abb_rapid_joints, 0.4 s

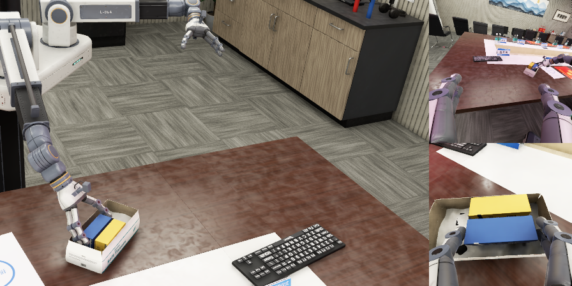R joints 49 73 131 40 -47 25, 560 -583 71, 68 -6 -73, -10 -100 0, 119, tips 0 -69 146, 12 68 147, -12 67 147. L joints 27 94 94 70 -90 12, 618 201 366, 45 -82 -34, -85 -52 12, 126, tips 0 75 145, 12 -74 147, -12 -74 147. Torso joints 666. Camera 1098 -1781 1119, -17 86 -49, 96 26 12
T_ROB_R: MoveAbsJ [49.2,72.6,130.9,40.3,-46.7,24.8], vmax, fine, tool0;
T_ROB_R: g_MoveTo 119.0;
T_ROB_R: Set_thumb [0.0,-68.6,145.8];
T_ROB_R: Set_index [11.5,67.6,146.9];
T_ROB_R: Set_middle [-11.5,67.4,147.0];
T_ROB_L: MoveAbsJ [27.0,93.8,93.6,70.2,-89.5,11.5], vmax, fine, tool0;
T_ROB_L: g_MoveTo 126.1;
T_ROB_L: Set_thumb [0.0,75.2,145.4];
T_ROB_L: Set_index [11.5,-74.1,146.5];
T_ROB_L: Set_middle [-11.5,-74.1,146.5];
Set_torso [665.7];

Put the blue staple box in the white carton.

T_ROB_R: MoveAbsJ [49.2,75.3,123.1,38.8,-48.7,27.1], vmax, fine, tool0;
T_ROB_R: g_MoveTo 122.3;
T_ROB_R: Set_thumb [0.0,-71.8,145.8];
T_ROB_R: Set_index [11.5,70.6,147.0];
T_ROB_R: Set_middle [-11.5,70.7,147.0];
